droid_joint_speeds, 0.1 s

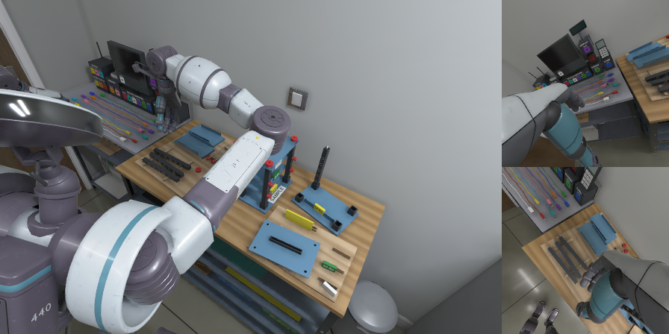R joints 124 21 -79 95 99 -104 76, 627 68 292, -63 -2 -78, 78 -3 -63, 32, tips 21 32 153, 34 84 154, 9 84 154. L joints 57 103 -27 115 87 -54 24, 599 550 242, -1 0 -100, -100 0 1, 119, tips 21 14 152, 30 -130 154, 6 -130 154. Torso joints 432. Base. Camera -126 -452 890, 72 16 -67, 26 -96 5

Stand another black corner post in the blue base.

[0.01, -0.40, -0.42, -0.25, -0.60, -0.01, 0.06, 0.73, 0.000, 0.000, 0.000, 0.000, 0.000, 0.000, 0.000, 0.000, 0.000, -0.01, 0.00, -0.03, 0.00, -0.01, 0.02, 0.00, 0.00, 0.000, 0.000, 0.000, 0.000, 0.000, 0.000, 0.000, 0.000, 0.000, 0.009, 0.000, 0.000, 0.00]
